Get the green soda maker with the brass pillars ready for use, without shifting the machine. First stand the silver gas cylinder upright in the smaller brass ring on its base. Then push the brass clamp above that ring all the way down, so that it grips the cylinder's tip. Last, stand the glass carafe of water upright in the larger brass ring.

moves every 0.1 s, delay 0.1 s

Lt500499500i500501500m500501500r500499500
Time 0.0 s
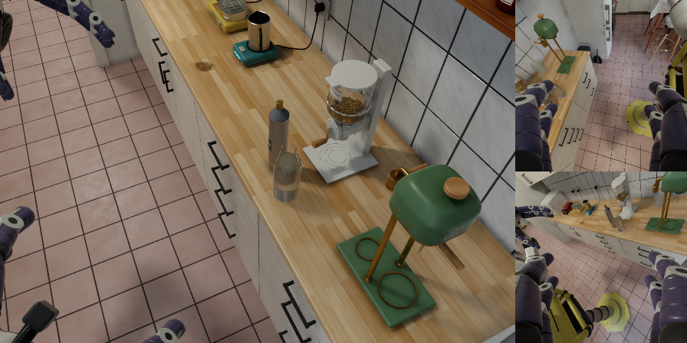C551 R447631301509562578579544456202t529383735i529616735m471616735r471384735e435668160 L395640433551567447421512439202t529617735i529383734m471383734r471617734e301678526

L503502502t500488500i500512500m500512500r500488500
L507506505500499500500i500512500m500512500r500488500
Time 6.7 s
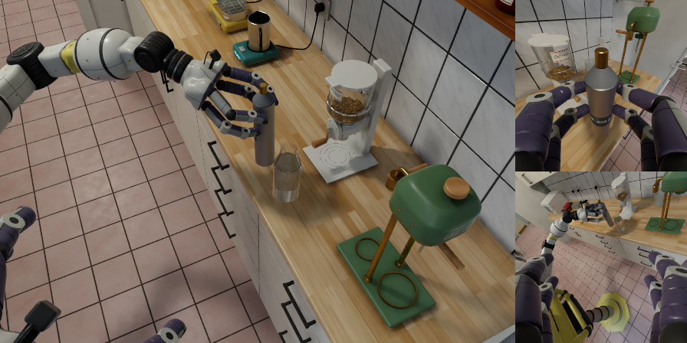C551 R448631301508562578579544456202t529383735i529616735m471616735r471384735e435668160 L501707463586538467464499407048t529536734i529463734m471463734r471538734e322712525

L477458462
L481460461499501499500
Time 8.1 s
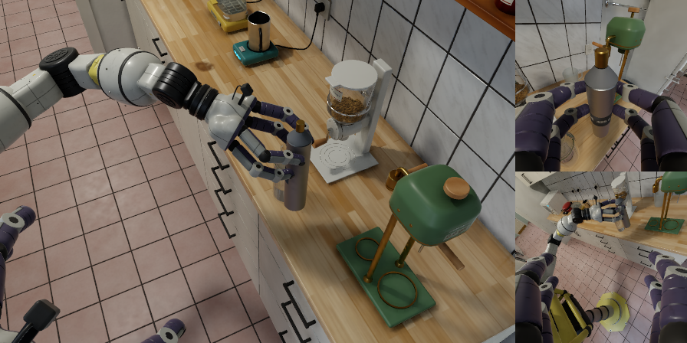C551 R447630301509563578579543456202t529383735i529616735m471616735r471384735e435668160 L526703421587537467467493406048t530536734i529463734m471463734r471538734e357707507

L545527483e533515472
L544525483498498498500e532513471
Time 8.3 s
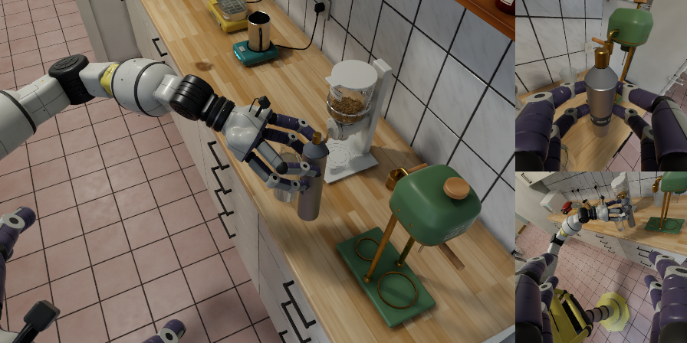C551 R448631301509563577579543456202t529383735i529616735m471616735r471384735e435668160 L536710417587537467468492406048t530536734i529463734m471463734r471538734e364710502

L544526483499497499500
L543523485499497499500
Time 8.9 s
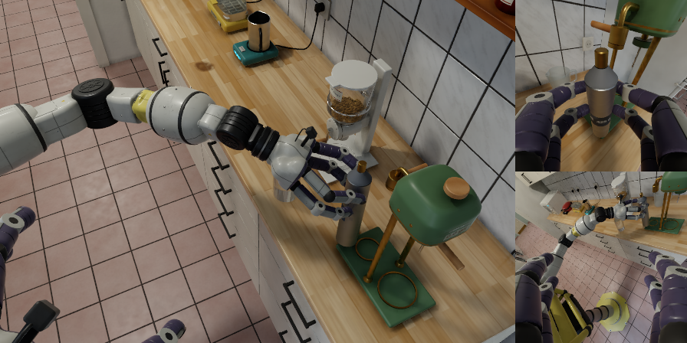C551 R447631301509563577579543456202t529383735i529616735m471616735r471384735e435668160 L563725408587536467469488406048t530536734i529463734m471463734r471538734e383716482

L519502497
L509499500
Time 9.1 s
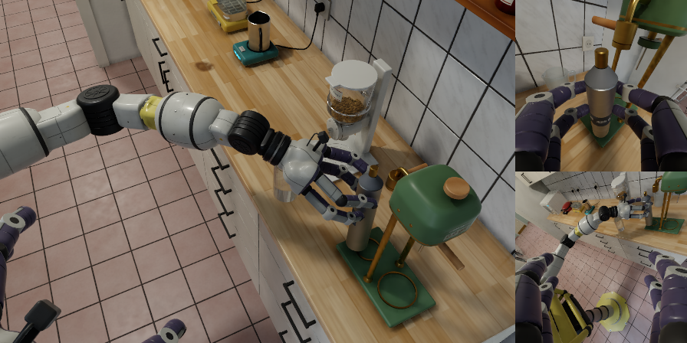C551 R448631301509563577579543456202t529383735i529616735m471616735r471384735e435668160 L569727406587536467470486406048t530536734i529463734m471463734r471538734e387717477

hold
hold
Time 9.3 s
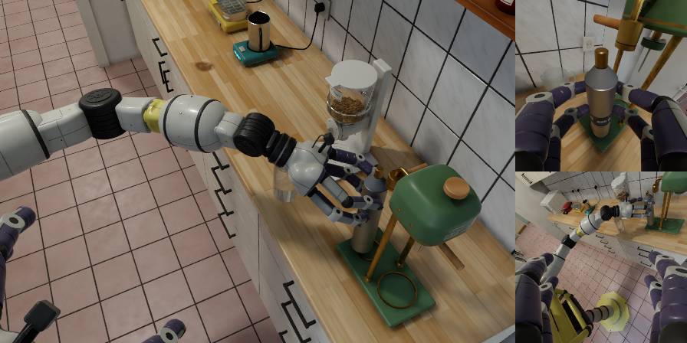C551 R448631301509563578579544456202t529383735i529616735m471616735r471384735e435668160 L572727406587536467470486406048t530536734i529463734m471463734r471537734e389717474

hold
hold
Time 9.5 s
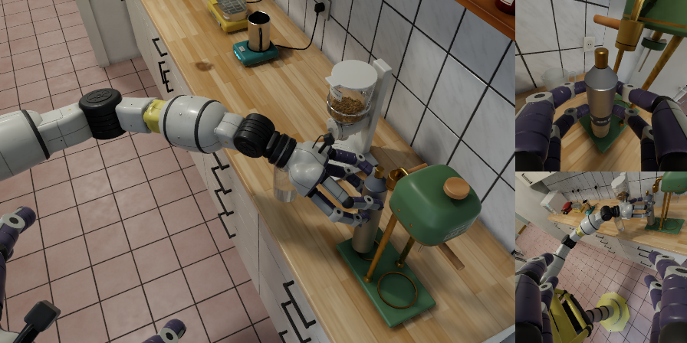C551 R448631301509563578579544456202t529383735i529616735m471616735r471384735e435668160 L572727406588536468471486405048t530536734i529463734m471463734r471537734e389717475

hold
L499496500499500499500
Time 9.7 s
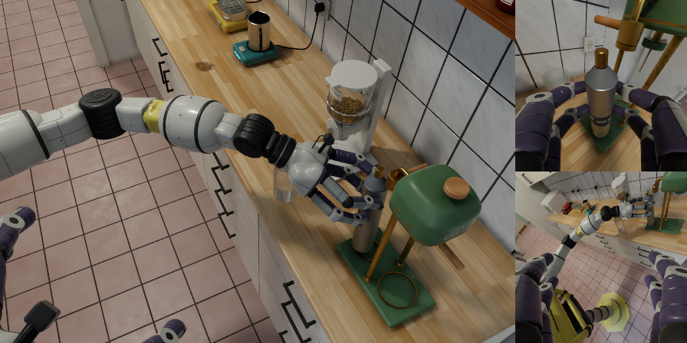C551 R448631301509562578579544456202t529383735i529616735m471616735r471384735e435668160 L572727407588535468471486405048t530536734i529463734m471463734r471537734e389717475

hold
L498496500
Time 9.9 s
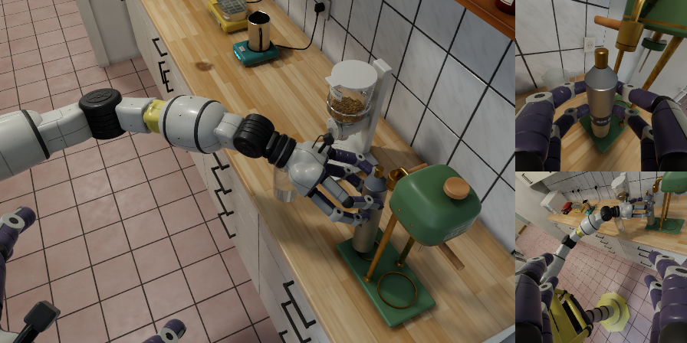C551 R448631301509562578579544456202t529383735i529616735m471616735r471384735e435668160 L572727407588535468471486405048t530536734i529463734m471463734r471537734e389717475

hold
hold
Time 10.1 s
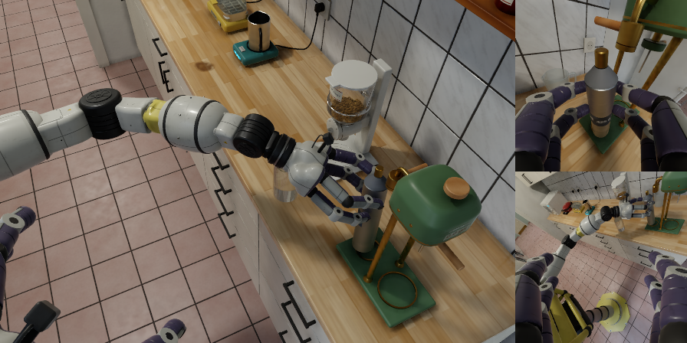C551 R448631301509562578579544456202t529383735i529616735m471616735r471384735e435668160 L572727407588535468471486405048t530536734i529463734m471463734r471537734e389718475

hold
L505499496500500501500
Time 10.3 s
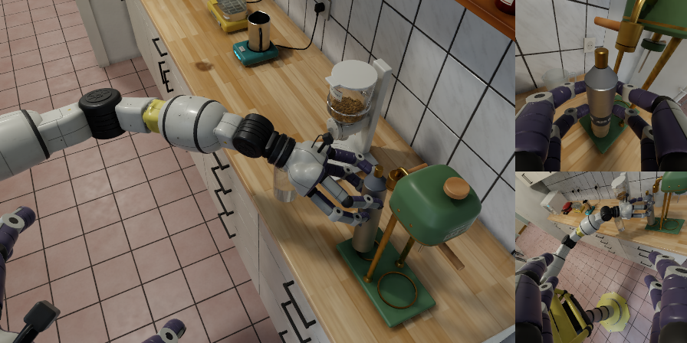C551 R448631301509562578579544456202t529383735i529616735m471616735r471384735e435668160 L572727407588535468471486405048t530536734i529463734m471463734r471537734e389718475

L511500492501501501500
L514500489501501502500
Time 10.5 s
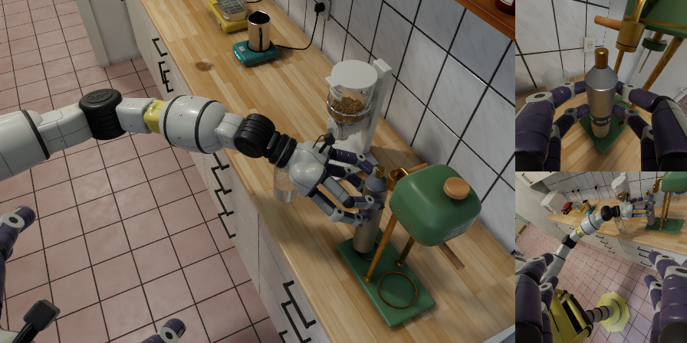C551 R447631301508563578579544456202t529383735i529616735m471616735r471384735e435668160 L573727406588536468471486405048t530536734i529463734m471463734r471537734e389717474

L512501491501500502500
L507502495
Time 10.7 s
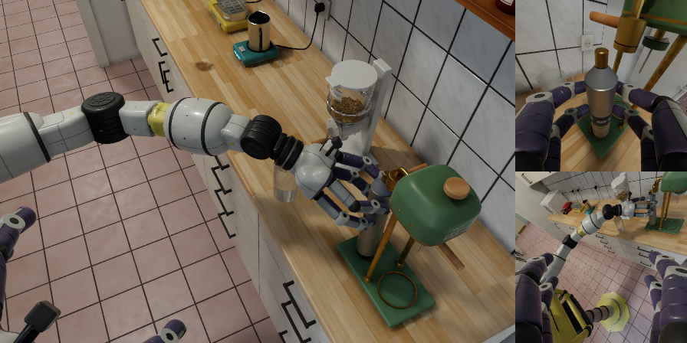C551 R448631301509563578579544456202t529383735i529616735m471616735r471384735e435668160 L576728403587538467470486406048t530536734i529462734m471463734r471537734e392716470

L502504499
L500503504
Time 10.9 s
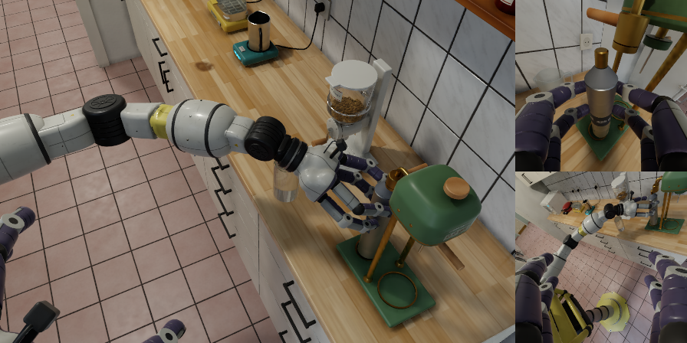C551 R448631301509563578579544456202t529383735i529616735m471616735r471384735e435668160 L577729402586538467470487406048t530536734i529463734m471463734r471537734e394716467

L499499506
L499498506
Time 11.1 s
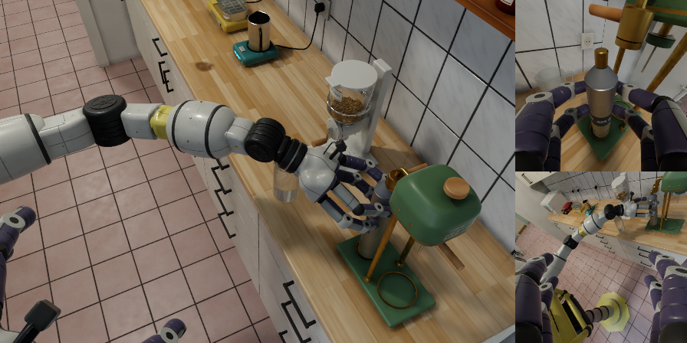C551 R448631301509563578579544456202t529383735i529616735m471616735r471384735e435668160 L578730403587538468470487405048t530536734i529462734m471463734r471537734e394716467

L500497505501500499500
L500497501503500499500
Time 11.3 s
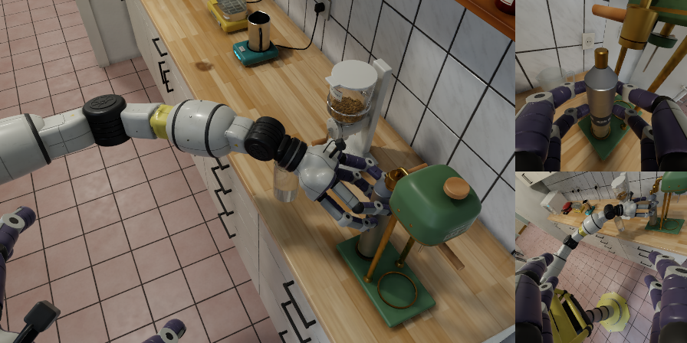C551 R448631301509562578579544456202t529383735i529616735m471616735r471384735e435668160 L578730405587538468470487405048t530536734i529462734m471463734r471537734e394717467

L499497497506499499500
L498498493508499499500
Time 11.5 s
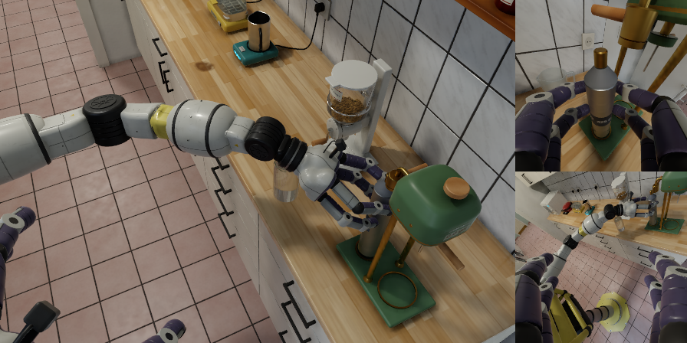C551 R448631301509562578579544456202t529383735i529616735m471616735r471384735e435668160 L578730404587538468470489405048t530536734i529462734m471463734r471538734e394717467

L498499490508499498500t500481494i500534488
L498500489508500498500
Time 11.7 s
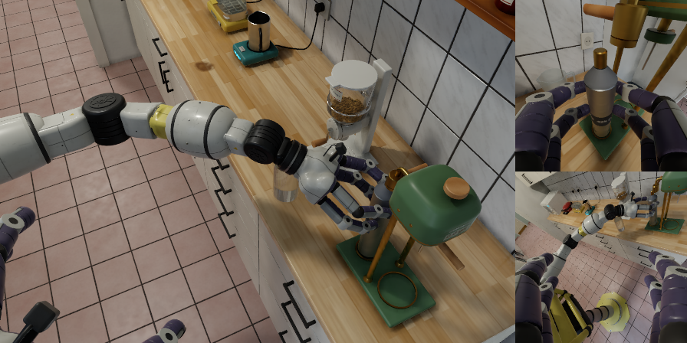C551 R447631301509562578579544456202t529383735i529616735m471616735r471384735e435668160 L577730402587540471471493405048t530536733i529462734m471463734r471538734e394715467

L498500488508500498500
L498499490505500499500
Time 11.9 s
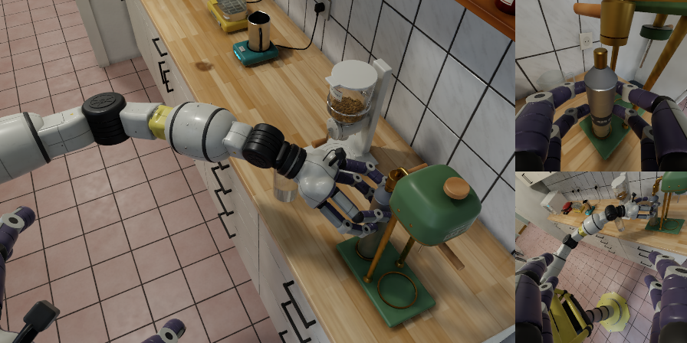C551 R447631301508562578579544456202t529383735i529616735m471616735r471384735e435668160 L577730400587540472471498404048t530536734i529462734m471463734r471538734e395714466

L498499493
hold
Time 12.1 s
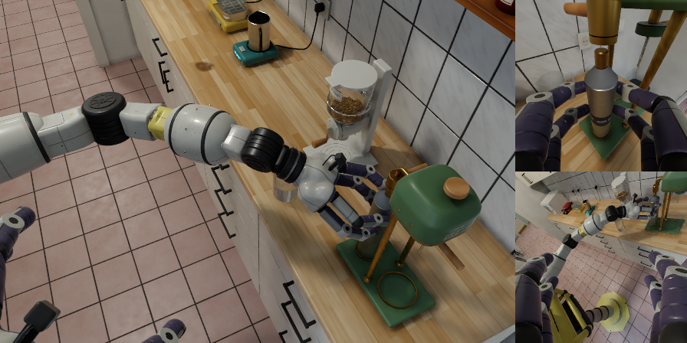C551 R448631301508562578579544456202t529383735i529616735m471616735r471384735e435668160 L577731398587541474471501404048t530536734i529463734m471463734r471538734e395713465

hold
hold
L500501499t500485496i500526492m500524493r500476493
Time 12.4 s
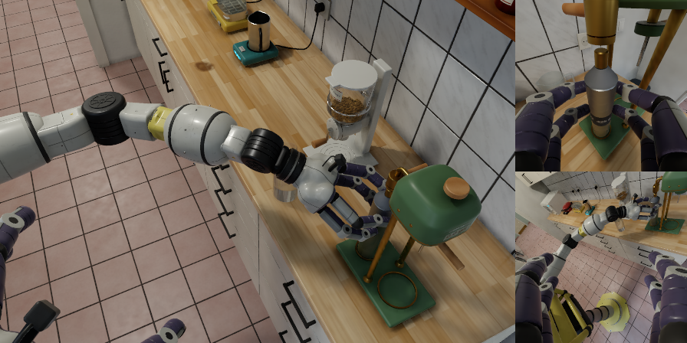C551 R447631301509562578579544456202t529383735i529616735m471616735r471384735e435668160 L577731398588541474471501404048t530536734i529463734m471463734r471538734e395713465

Lt500495499i500509498m500508498r500492498
Lt500501500i500499500m500499500r500501500
Lt500503500i500497500m500497500r500503500
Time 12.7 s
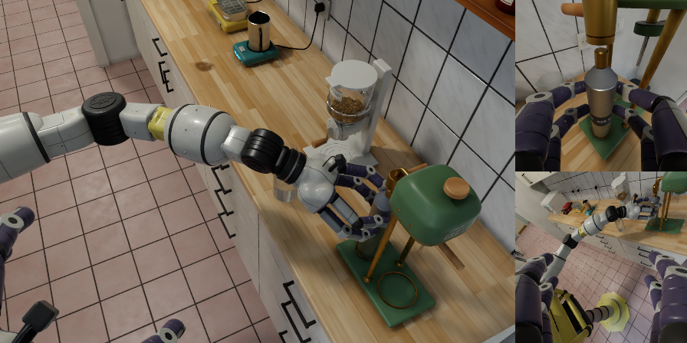C551 R447631301509562578579544456202t529383735i529616735m471616735r471384735e435668160 L577731398588541474471502404050t530537734i529462735m471462734r471538734e395713465

Lt500505500i500496500m500496500r500505500
Lt500509500i500493499m500492500r500509500
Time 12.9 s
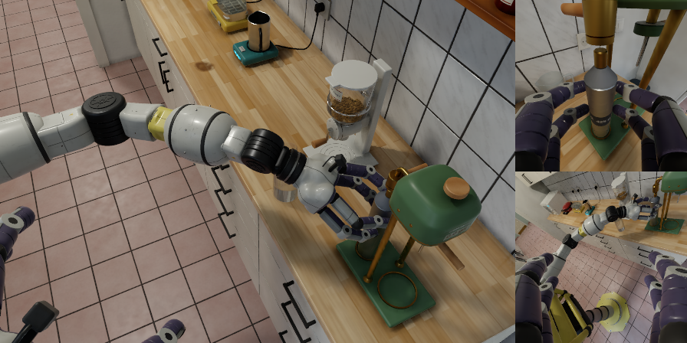C551 R447631301509562578579544456202t529383735i529616735m471616735r471384735e435668160 L577731398588541474471501404054t530539734i529459735m471460734r471540734e395713465

Lt500507500i500493499m500492500r500506500
Li500496500m500495500
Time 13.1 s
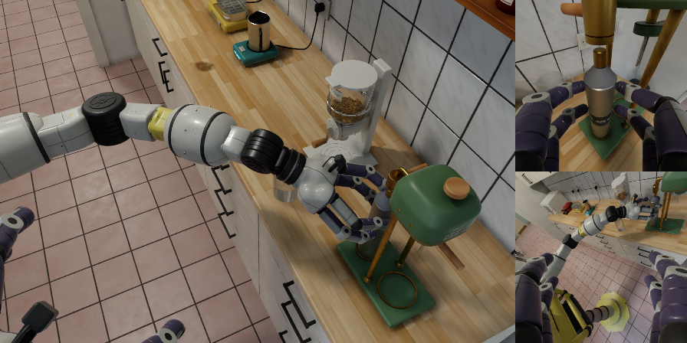C551 R447631301509562578579544456202t529383735i529616735m471616735r471384735e435668160 L577731397588541474471501404064t530545734i529455734m471455734r471545734e395713465

L499500501m500499500
L495497502
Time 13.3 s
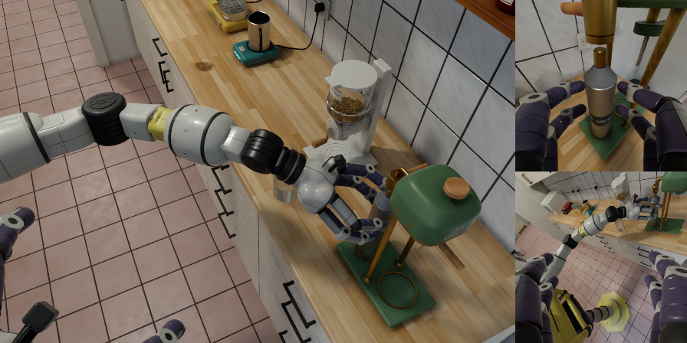C551 R447631301509562578579544456202t529383735i529616735m471616735r471384735e435668160 L577731398588540474471501404069t530547734i529453734m471452734r471547734e395713465

L490493504
L482486506500501501500
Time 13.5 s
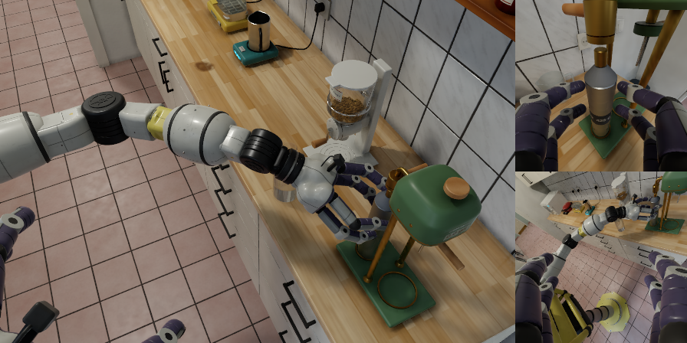C551 R447631301509562578579544456202t529383735i529616735m471616735r471384735e435668160 L575730398588540474471501404069t530547734i529453735m471453734r471547734e395713466

L478479508501501503500
L481467508502502507500
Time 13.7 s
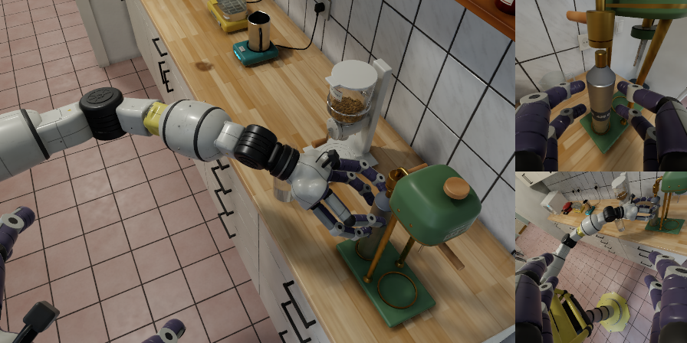C551 R447631301509562578579544456202t529383735i529616735m471616735r471384735e435668160 L571727400588541474471501404068t530547734i529453735m471453734r471547734e393712469

L486458507503503512500
L490452505504504514500
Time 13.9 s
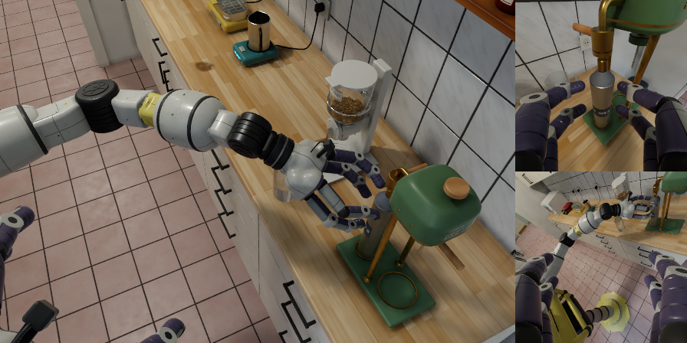C551 R447631301509562578579544456202t529383735i529616735m471616735r471384735e435669160 L568720401585545474470501405068t530547734i529453735m471453734r471547734e391708472

L493454504504504514500
L502461500503503511500
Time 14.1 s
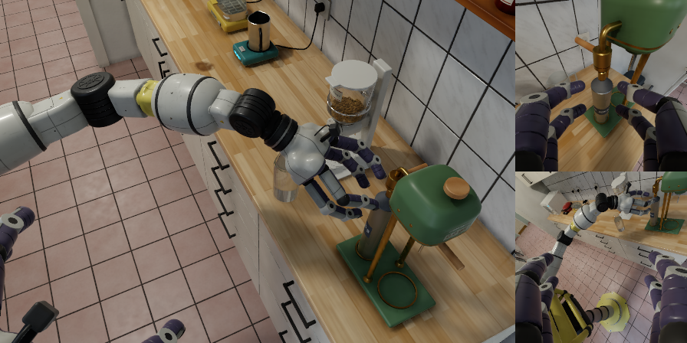C551 R447631301509562578579544456202t529383735i529616735m471616735r471384735e435668160 L565711402580554473467501406068t530547734i529453735m471453734r471547734e392699469

L511471496502502508500
L515483493
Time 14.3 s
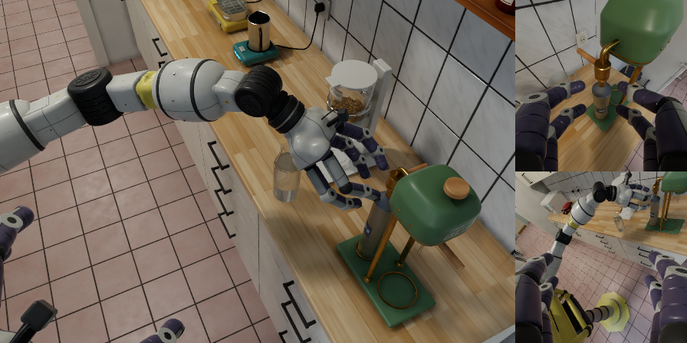C551 R447631301509563578579543456202t529383735i529616735m471616735r471384735e435668160 L566704403575559471464499407068t530547734i529453735m471453734r471547734e395692463

L513490494
L507495497
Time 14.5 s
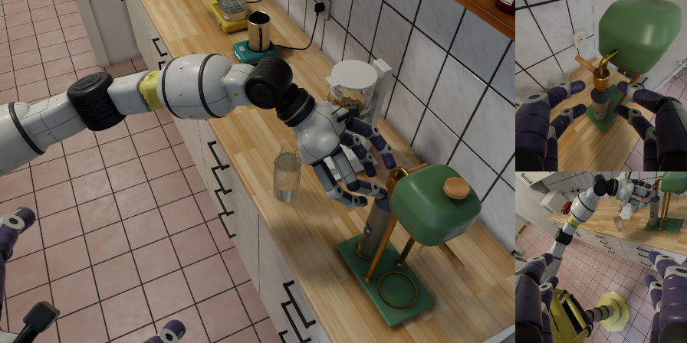C551 R448631301509563578579544456202t529383735i529616735m471616735r471384735e435668160 L569701401573562470463499407068t530547734i529453735m471453734r471547734e398687455

L503498499
L501500500
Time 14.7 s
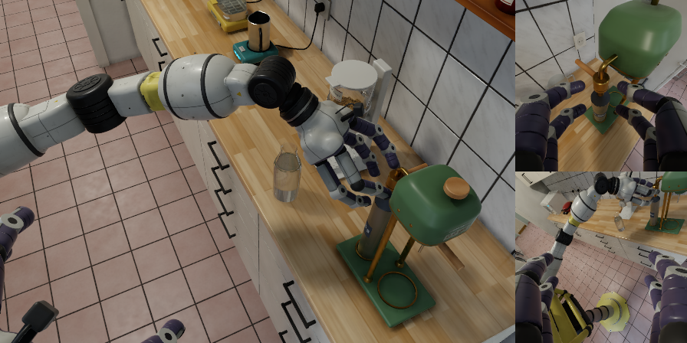C551 R447631301509563578579544456202t529383735i529616735m471616735r471384735e435668160 L570700401573562471464499407068t530547734i529453735m471453734r471547734e399686451

hold
hold
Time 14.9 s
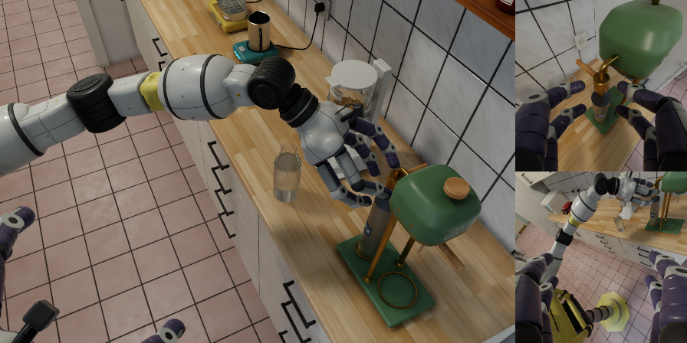C551 R447631301509562578579544456202t529383735i529616735m471616735r471384735e435668160 L570700401574561472465500406068t530547734i529453735m471453734r471547734e399686451

L500500500
hold
L501502500
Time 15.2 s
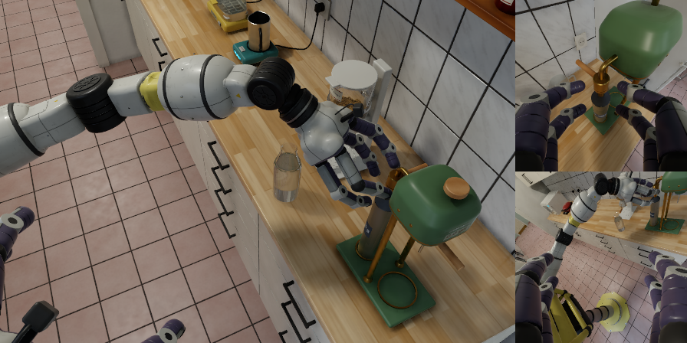C551 R447631301509562578579544456202t529383735i529616735m471616735r471384735e435668160 L570700401574561472465500406068t530547734i529453735m471453734r471547734e399686451

hold
L500501500
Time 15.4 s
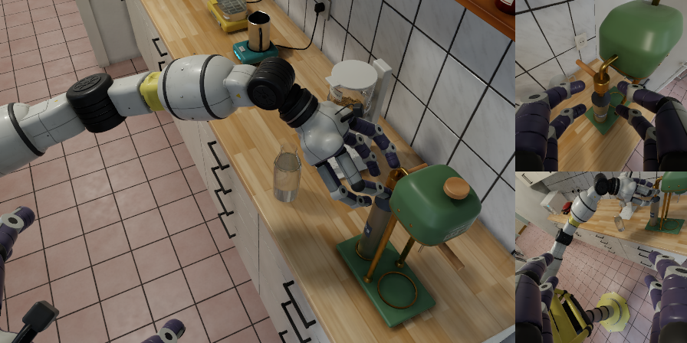C551 R447631301509562578579544456202t529383735i529616735m471616735r471384735e435668160 L570700401574561472465500406068t530547734i529453735m471453734r471547734e399686451

hold
hold
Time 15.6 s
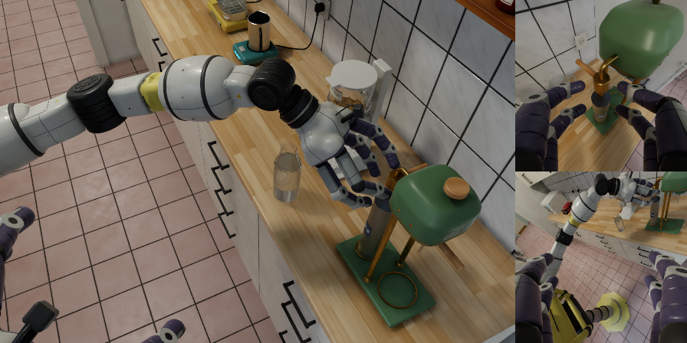C551 R447631301509562578579544456202t529383735i529616735m471616735r471384735e435668160 L570700401574561472465500406068t530547734i529453735m471453734r471547734e399686451

L504500499t500489500i500512500m500512500r500489500
L507500497
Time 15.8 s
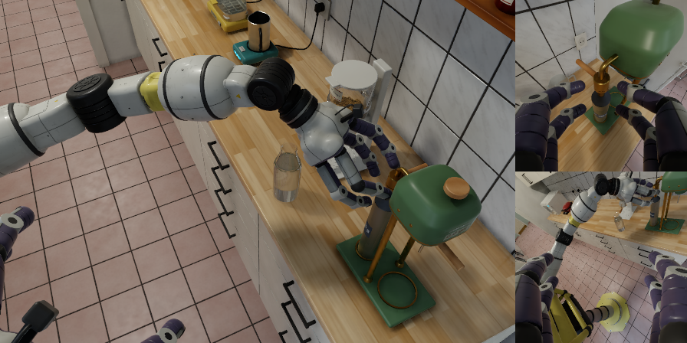C551 R447631301509562578579544456202t529383735i529616735m471616735r471384735e435668160 L570700401574561472465500406068t530547734i529453735m471453734r471547734e399686451

L508500496t500489500i500512500m500512500r500489500
L505500497t500489500i500512500m500512500r500489500
